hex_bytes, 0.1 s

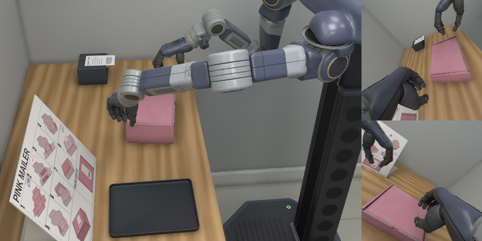R -41 901 1434, -20 97 -9, -98 -20 2, 28, tips 15 25 124, 21 67 125, 4 68 125, -13 67 121, -27 68 109. L -150 919 1205, 3 100 5, 46 3 -89, 17, tips 15 -30 124, 21 -62 125, 4 -63 125, -13 -63 122, -27 -65 109. Base. Camera 1080, 0 61 79, 100 -1 0

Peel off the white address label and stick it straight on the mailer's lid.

71D8727E57387AD7F3BFB800800800800800800800800800800800800800800800800800800800800800DDE8017C77F17F38238007F3813800800800800800800800800800800
